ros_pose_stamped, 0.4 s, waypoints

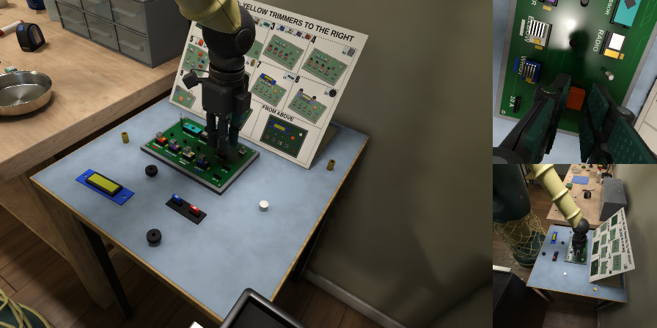R 790 -175 61, 0 1 -100, 96 30 0, 21. Base. Camera 474 -585 494, 50 52 -70, 77 -63 9
pose: {position: {x: 0.7902, y: -0.1748, z: 0.0611}, orientation: {x: -0.593, y: -0.805, z: -0.003, w: 0.005}}
gripper: {position: 0.0211}
base: {forward: 0.0000, left: 0.0000, turn_left: 0.000}

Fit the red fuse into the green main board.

pose: {position: {x: 0.6667, y: -0.2799, z: 0.0643}, orientation: {x: -0.593, y: -0.805, z: 0.001, w: 0.004}}
